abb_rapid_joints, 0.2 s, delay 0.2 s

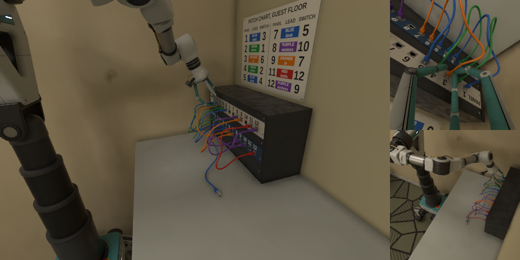R joints 98 3 -121 85 73 -54 -7, 698 121 1012, 42 7 -90, -16 99 1, 15, tips 0 -28 200, 6 3 200, -6 3 200. Torso joints 489. Base. Camera 395 -685 1262, 22 89 -40, 96 -27 -6
MoveAbsJ [98.1,3.3,-121.0,84.5,73.2,-53.9,-7.1], vmax, fine, tool0;
g_MoveTo 14.8;
Set_thumb [0.0,-28.2,199.7];
Set_index [5.8,2.9,199.6];
Set_middle [-6.1,2.7,200.0];
Set_torso [488.9];
Set_base [0.0,0.0,0.0];

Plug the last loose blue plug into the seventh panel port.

MoveAbsJ [101.9,5.4,-120.3,91.6,73.7,-57.1,-1.9], vmax, fine, tool0;
g_MoveTo 14.7;
Set_thumb [0.0,-29.3,199.7];
Set_index [5.4,2.8,199.4];
Set_middle [-5.6,2.7,199.8];
Set_base [0.2,0.1,0.0];
